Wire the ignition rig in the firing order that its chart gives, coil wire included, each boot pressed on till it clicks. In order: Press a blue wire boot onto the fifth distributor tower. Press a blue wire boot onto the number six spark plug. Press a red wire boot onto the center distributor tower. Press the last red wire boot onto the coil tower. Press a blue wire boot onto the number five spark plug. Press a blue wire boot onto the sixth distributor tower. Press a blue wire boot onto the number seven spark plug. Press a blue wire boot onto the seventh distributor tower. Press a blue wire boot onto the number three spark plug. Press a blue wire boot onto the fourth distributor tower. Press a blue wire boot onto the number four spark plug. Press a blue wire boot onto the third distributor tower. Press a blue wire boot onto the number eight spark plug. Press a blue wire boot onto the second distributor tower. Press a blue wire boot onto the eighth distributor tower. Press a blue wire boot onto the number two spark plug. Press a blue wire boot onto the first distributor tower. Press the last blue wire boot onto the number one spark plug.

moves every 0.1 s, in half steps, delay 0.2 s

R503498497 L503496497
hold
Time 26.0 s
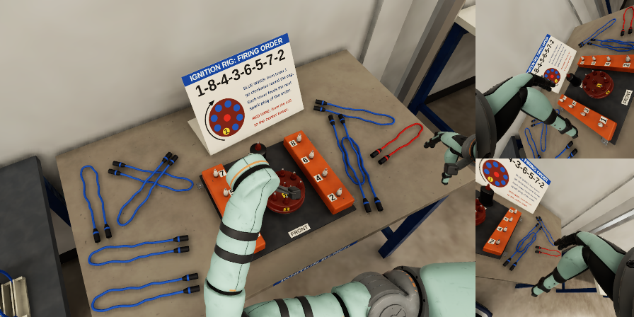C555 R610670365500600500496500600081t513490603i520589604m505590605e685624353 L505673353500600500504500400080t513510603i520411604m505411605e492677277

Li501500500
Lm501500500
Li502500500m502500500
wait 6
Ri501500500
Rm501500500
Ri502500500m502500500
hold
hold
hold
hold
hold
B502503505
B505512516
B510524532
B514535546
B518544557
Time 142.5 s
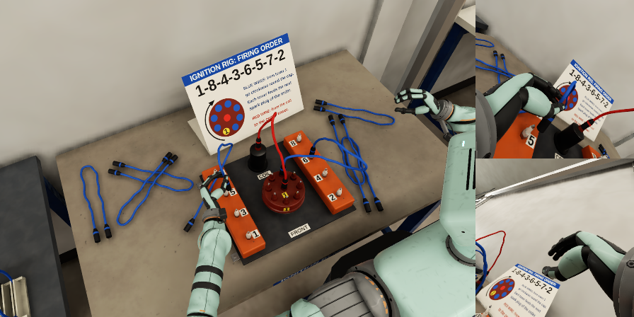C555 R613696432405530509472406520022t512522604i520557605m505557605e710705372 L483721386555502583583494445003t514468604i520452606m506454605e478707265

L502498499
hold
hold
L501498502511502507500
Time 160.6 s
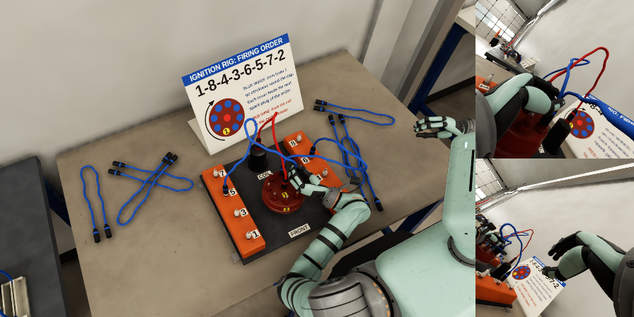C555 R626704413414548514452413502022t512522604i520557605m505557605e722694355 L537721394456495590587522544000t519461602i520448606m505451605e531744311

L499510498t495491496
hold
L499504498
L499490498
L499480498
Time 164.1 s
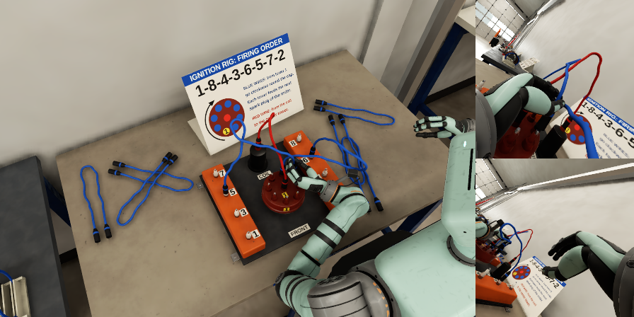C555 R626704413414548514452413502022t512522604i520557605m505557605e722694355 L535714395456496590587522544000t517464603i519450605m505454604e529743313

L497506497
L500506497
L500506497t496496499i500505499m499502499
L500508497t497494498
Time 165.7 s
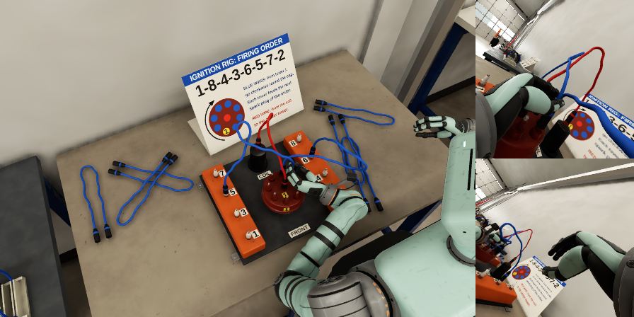C555 R626704413414548514452413502022t512522604i520557605m505557605e722694355 L535719395456496590587522544000t517462602i519450605m505455604e529743312

hold
Lt498492496i499508497m499503498
Lt497502500i500502499m500497500
Lt496513502i501495500m500490501
Lt496516502i501492500m500488501
Lt495516501i501492500m500488501
Lt498508500m500490501
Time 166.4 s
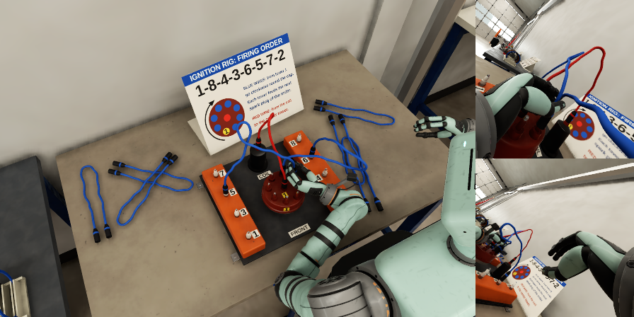C555 R626704413414548514452413502022t512522604i520557605m505557605e722694355 L535719395456496590587522544011t514471604i520447605m505449604e529743312

Lt499503500i500498500m500491501
Lm500492501
Lm500493501
Li500501500
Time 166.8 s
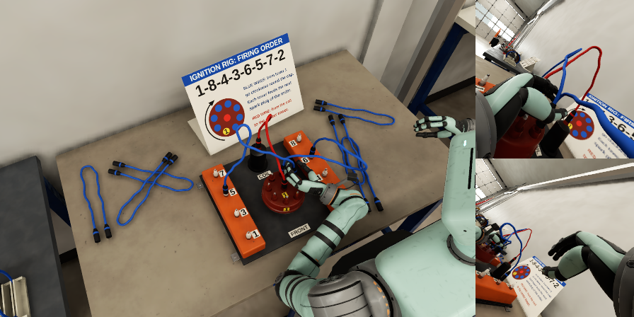C555 R626704413414548514452413503022t512522604i520557605m505557605e722694355 L536719396456496590587522544024t512479604i520442605m505443605e529743312

hold
hold
L495494491504500486500
L497490487507500474500
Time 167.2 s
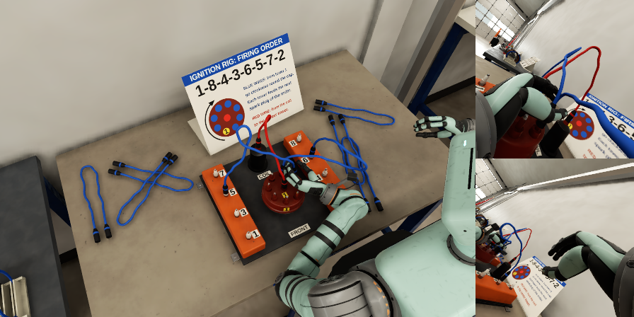C555 R626704413414548514452413502022t512522604i520557605m505557605e722694355 L536719396456496590587522544024t512479604i520443605m505442605e529743312

L497488484508500469500
L497488484508500469500
L497492487506500482500t500499500i500501500m500499500
Lt501496499m500501499
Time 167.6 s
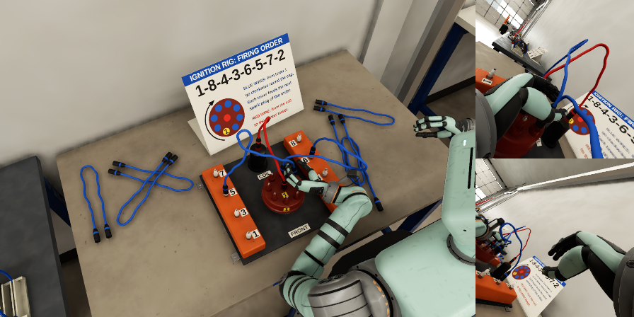C555 R626704414414548514452413503022t512522604i520557605m505557605e722694355 L535718394456501590590501544024t512479604i520443605m506443605e533744312

Lt500498500m500501500
Lt500499500i499500500
Lt500496500i499502500m499500501
Lt500501500i500499500m500498501
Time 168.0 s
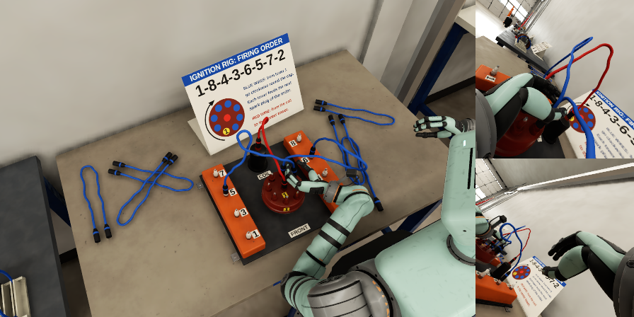C555 R626704413414548514452413502022t512522604i520557605m505557605e722694355 L535717394456501590590499544019t513477604i520444605m506448604e533744312

Lt500497499i500501500m500501500
Lt500500501m500497501
Lt500497501i500503501m500503501
Lt500497501i500503501m500503501
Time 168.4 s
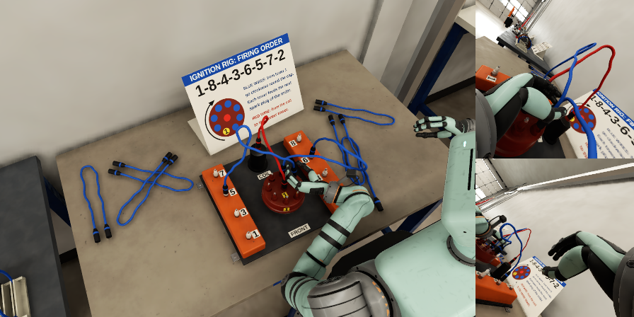C555 R626704413414548514452413502022t512522604i520557605m505557605e722694355 L535718393455501590590499545016t513475604i520444605m506449604e534744312

Lt500495500i500504500m500504500
Lt500494500i500506500m500505500
L500498497t500494500i500506500m500505500
Lt500495500i500506500m500505500
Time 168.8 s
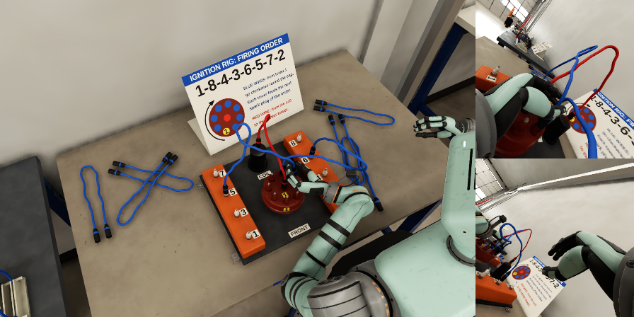C555 R626704413414548514452413502022t512522604i520557605m505557605e722694355 L535718393455501590590499545008t513471605i520449606m506453605e534744312

Lt500493499i500507499m500506499
Lt500494499i500508499m500507499
Lt500496499i500508499m499502499
Li499509498
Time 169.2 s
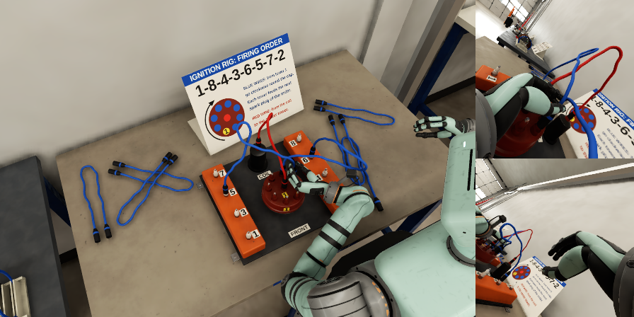C555 R626704413414548514452413502022t512522604i520557605m505557605e722694355 L535718393455501590590499545004t513471606i521453607m506455607e534744312

Lt500490497i498505498m499505497
Lt501486496i497506498m499508497
Lt501482494i497508497m499510496
Lt501482494
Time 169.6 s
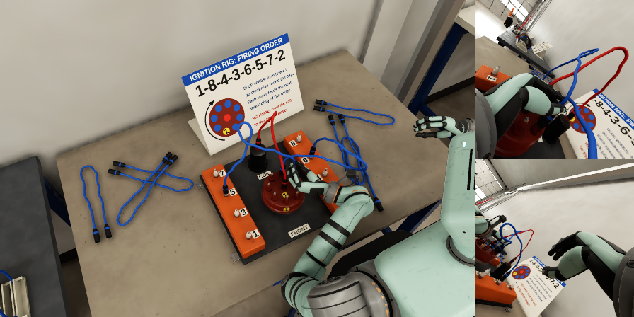C555 R626704413414548514452413502022t512522604i520557605m505557605e722694355 L535718393455500590590499545004t513472606i521455606m506456606e534744312

hold
hold
Lt502478492i497509496m499510494
L504500499t503468485i495515493m499515491
L507502499t505459478i493519491m498520488
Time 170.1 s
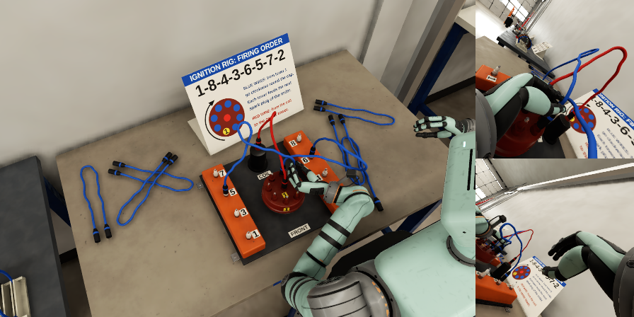C555 R626704413414548514452413502022t512522604i520557605m505557605e722694355 L535718393455501590590499545003t513472606i521456606m505456607e534744312

L508502501t506459477i494520490m499520487
L507504499
L504508499
L502512499
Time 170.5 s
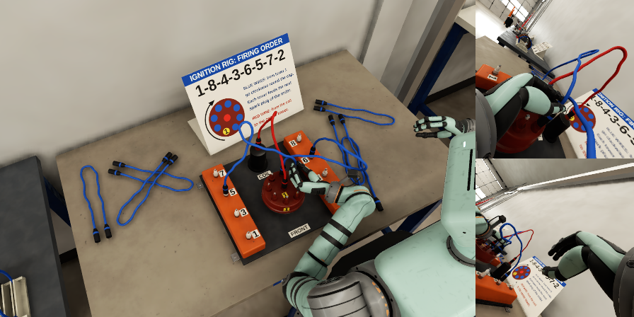C555 R626704413414548514452413502022t512522604i520557605m505557605e722694355 L537718394455500590589499545002t513471606i521455606m506456607e535744312

L499514498499500498500
L499518498
L498520501
L498520501
